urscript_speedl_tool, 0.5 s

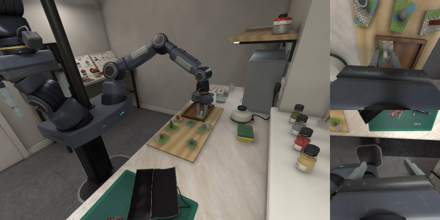R -330 135 358, 0 100 0, -42 0 -91, 110. L 177 432 752, 0 100 0, -85 -1 53, 30. Base. Camera 1253, -4 47 88, 100 9 0

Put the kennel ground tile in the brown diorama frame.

speedl(in_tool([0.000, 0.000, 0.000, 0.00, 0.00, 0.00]), a=5) # right
rq_move(0) # right
speedl(in_tool([0.012, -0.001, -0.088, 0.00, 0.00, -0.02]), a=5) # left
rq_move(186) # left
set_base([0.000, 0.000, 0.000])
